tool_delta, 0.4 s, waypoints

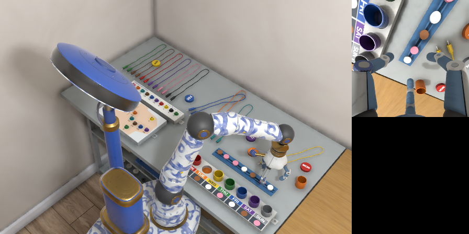R 404 1405 1013, -3 100 -1, 67 3 74, 80, tips 0 -48 147, 41 24 146, -41 24 146. Base. Camera 1487, 1 73 69, 100 -2 0

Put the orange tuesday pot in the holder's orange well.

R403601500497499501501t500500500i500500500m500500500
